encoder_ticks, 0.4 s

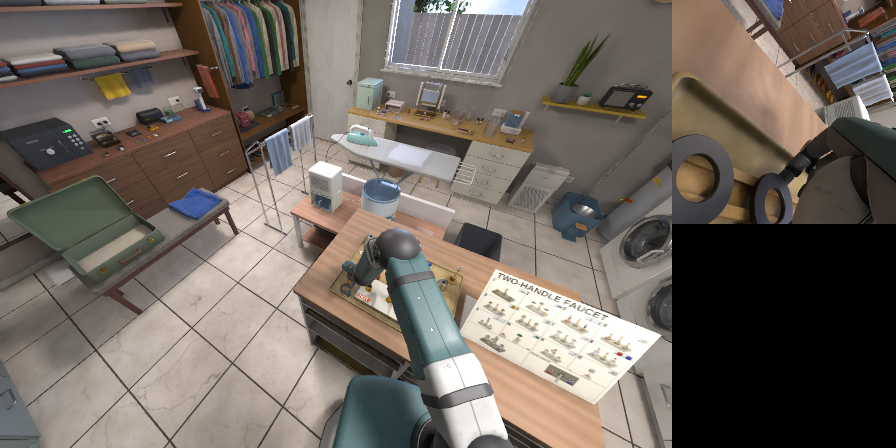R joints -31 70 93 -24 -28, 574 306 23, 26 -18 -95, 60 80 2, 31, tips 15 15 124, 15 77 126, 6 44 74. Torso joints 847. Base. Camera 17 199 941, 66 22 -71, 32 -95 0
1695,2844,3106,1770,1729,31,15,15,124,15,77,126,6,44,74,847,0,0,2048

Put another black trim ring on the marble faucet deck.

1697,2799,3146,1775,1728,15,16,25,123,16,67,124,6,44,71,848,0,0,2048
